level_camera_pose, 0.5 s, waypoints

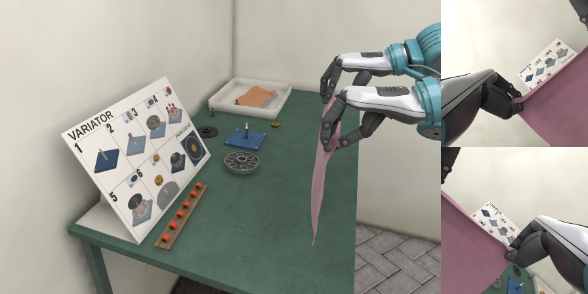R 234 255 648, -48 87 13, -84 -49 23, 0, tips 16 33 124, 18 46 124, 5 45 125. L 180 254 455, -47 87 13, 84 49 -23, 0, tips 15 -36 123, 25 -46 124, 4 -44 124. Base. Camera 565, 0 50 86, 100 0 0
R558564412452587513416451523000t500500500i500500500m500500500 L545564364453587513584549477000t500500500i500500500m500500500 B500500500

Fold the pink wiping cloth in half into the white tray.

Rt501513496i501490496m500496498 Lt502487496i495509496m501503498 B529468484
